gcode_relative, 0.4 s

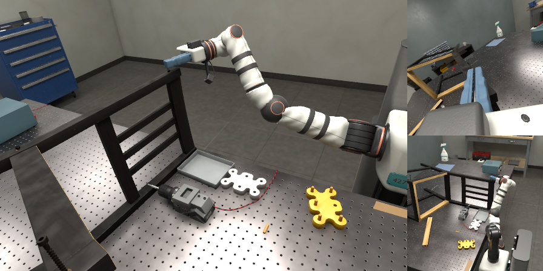R 252 -707 353, 87 -48 -5, -48 -86 -14, 3. Camera 876 -182 627, -68 -47 -56, -51 86 -10

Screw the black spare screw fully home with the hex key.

G91 G1 X1.3 Y-0.8 Z-0.3 A1.6 B3.2 C-4.8 S0.0
